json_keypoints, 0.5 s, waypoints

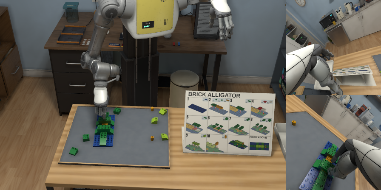R 395 -386 80, 0 0 -100, 93 -36 0, 9, tips 15 31 134, 17 66 136, 7 47 80, -11 43 71. L 578 97 552, 0 0 -100, -100 0 0, 104, tips 9 10 133, 25 -112 135, 6 -113 135, -11 -113 131. Base. Camera 1781 -711 1222, -76 29 -58, 36 93 1
{"right": {"points": [395.2, -386.0, 200.3, 381.3, -380.9, 80.4, 408.6, -391.3, 80.3], "thumb": [15.4, 31.3, 134.0], "index": [16.6, 66.3, 135.8], "middle": [7.1, 47.1, 80.0], "ring": [-10.6, 43.3, 71.0]}, "left": {"points": [578.0, 97.2, 672.0, 515.8, 97.2, 552.2, 639.5, 97.3, 551.9], "thumb": [8.8, 9.9, 133.1], "index": [24.9, -112.5, 134.8], "middle": [6.5, -112.6, 135.3], "ring": [-11.4, -113.1, 131.3]}, "base": [0.0, 0.0, 0.000]}

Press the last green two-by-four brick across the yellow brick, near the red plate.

{"right": {"points": [395.0, -385.6, 196.8, 385.5, -382.2, 76.9, 404.1, -389.3, 76.8], "thumb": [16.9, 38.2, 134.0], "index": [18.5, 55.0, 134.9], "middle": [7.1, 47.1, 80.1], "ring": [-10.5, 43.5, 70.8]}, "left": {"points": [578.3, 96.9, 671.9, 516.1, 97.0, 552.1, 639.8, 97.2, 551.7]}}
